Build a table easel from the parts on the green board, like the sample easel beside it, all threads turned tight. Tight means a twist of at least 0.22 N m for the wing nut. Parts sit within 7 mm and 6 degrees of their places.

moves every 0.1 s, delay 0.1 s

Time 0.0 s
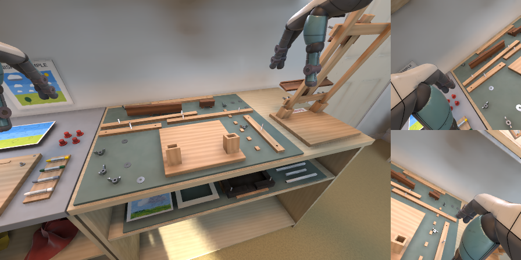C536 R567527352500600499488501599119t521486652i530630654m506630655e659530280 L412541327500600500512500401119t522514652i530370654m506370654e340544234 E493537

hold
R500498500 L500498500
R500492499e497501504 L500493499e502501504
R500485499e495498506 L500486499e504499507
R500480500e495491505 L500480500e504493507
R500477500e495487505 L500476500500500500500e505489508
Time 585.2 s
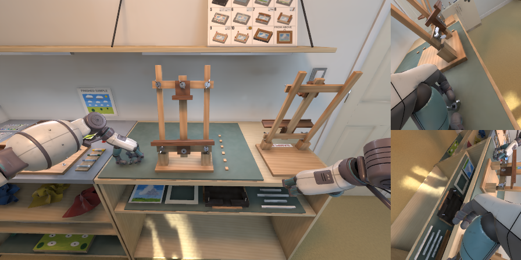C530 R601608338543578545410530533078t521509653i534607655m509607654e663492235 L426633395500600500402500482016t525468634i526417635m508445593e367572289 E500530

hold
Lt500498500i500501501
Lt500495500i500504501
hold
Li500505500
Lt500498500i501505500
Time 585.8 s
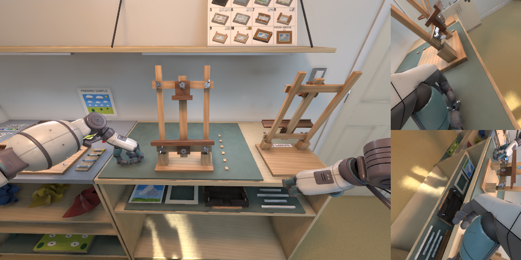C530 R601608338543579545410530533078t521509653i534607655m509607654e663492236 L426633396500600500402500482011t525464634i526419636m508445593e367572289 E500530

Li501505500
Lt500498500i501505500
Lt499498499i500505500
Lt499497499i500505500
Lt499496500i500505500
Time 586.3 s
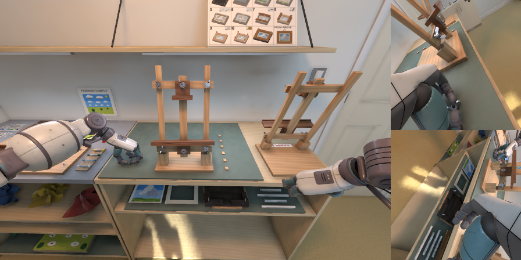C530 R601608337543579545410530533078t521509653i534607655m509607654e663492236 L426633395500600500402500482005t524461633i527426635m509445593e367572289 E500530

Lt501500500i500501500
Lt501498499i500502499m500500497
Lt501498498m500501496
Lt501496498i501504498
Lt500497499m500500496
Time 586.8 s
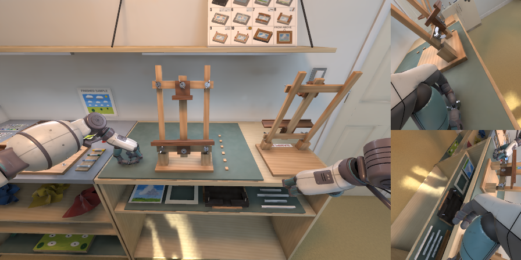C530 R601608337543579545410530533078t521509653i534607655m509607654e663492236 L426633395500600500402500482003t524460633i527427635m509446590e367572289 E500530

Lm500500496
Li500503499m500500496
Lm500500496
L500498499
L500495500m500499497
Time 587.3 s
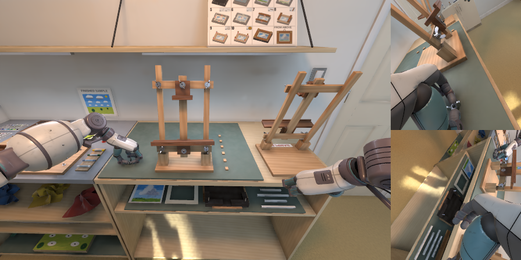C530 R601608337543579545410530533078t521509653i534607655m509607654e663492235 L425633395500600500402500482003t524460633i527427635m509446583e367572289 E500530

L500492500
L500491500
L500489500
L500488500
L500492500
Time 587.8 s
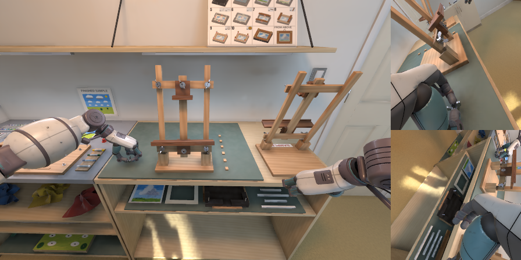C530 R601608337543578545410530533078t521509653i534607655m509607654e663492235 L426629395500600500402500482003t524460633i527427635m509445581e367571288 E500530

hold
hold
L503495496505501500500
L505489491510502499500
L503486484514503499500e475495472
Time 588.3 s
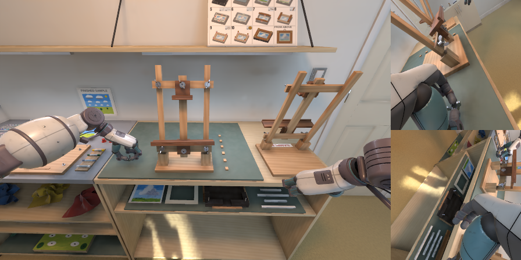C530 R601608337543579545410530533078t521509653i534607655m509607654e663492235 L426626394499600505401500483003t524460633i527427635m509445581e365570287 E500530

L501488480517504499500e471495464
L503491479519504499500
L509493479519504499500
L517494478519503499500
L523493478519503500500
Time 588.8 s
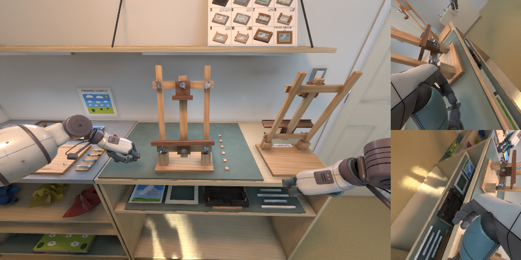C530 R601608338543579545410530533078t521509653i534607655m509607654e663492235 L430620386502593536401505490003t524460633i527427635m509445581e352568270 E500530

L528494478519503500500
L533495478519503500500
L536495479519502500500e492499484
L539493481520502501500e495501489
L542493483519502501500
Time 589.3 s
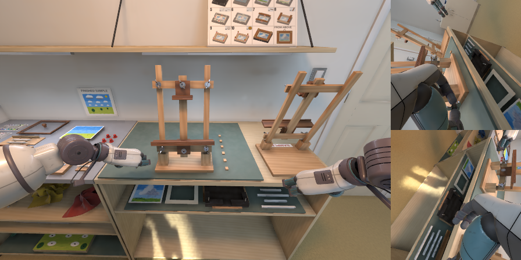C530 R601607337543579545410530533078t521509653i534607655m509607654e663492235 L446616375502575566400506496003t524460633i527428635m509445581e345568257 E500530

L543493485518502501500
L547490489518501501500
L551487493518501502500
L552485498517500502500
L552484503516500502500
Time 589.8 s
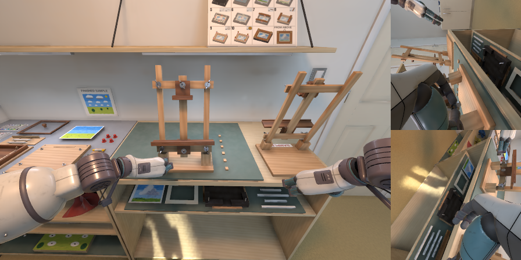C530 R601608337543578545410530533078t521509653i534607655m509607654e663492236 L471610370502550587400504500003t524460633i527428635m509445581e349580259 E500530

L548486509515499502500
L542489514514499502500
L529494516511500502500
L516499516508500502500
L505500512
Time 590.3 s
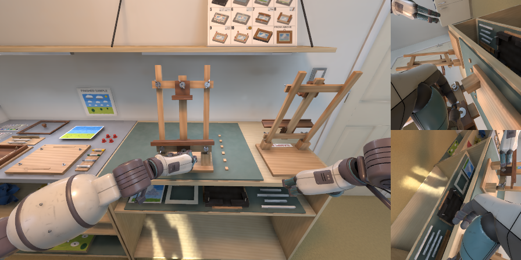C530 R601608337543579545410530533078t521509653i534607655m509607654e663492235 L492603376500529596400501500003t524460633i527428635m509445581e366600271 E500530

hold
hold
L500501499
L501501500
L501502505
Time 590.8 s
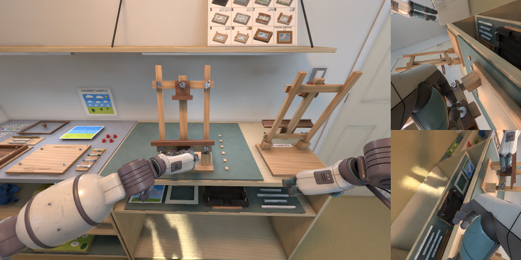C530 R601608337543578545410530533078t521509653i534607655m509607654e663492235 L493603378500526596400500500003t524460633i527428635m509445581e369602272 E500530

L501502511501500500500
L501502511t501497499m500500499
L501502507
L500501503
hold
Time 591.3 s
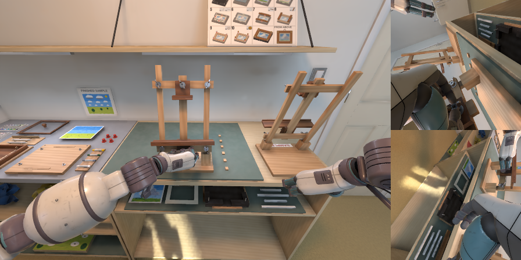C530 R601608337543579545410530533078t521509653i534607655m509607654e663492235 L493604382500526597400500500003t524460633i527428635m509445581e371603274 E500530

hold
hold
L499501500
L499501499
hold
hold
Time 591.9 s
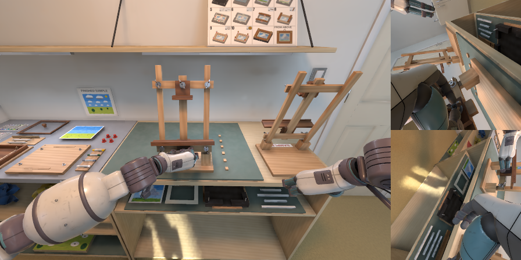C530 R601608337543579545410530533078t521509653i534607655m509607654e663492235 L493604382500526597400500500003t524460633i527428635m509445581e370603273 E500530

hold
L500500501
hold
L500500501
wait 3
L500500501
hold
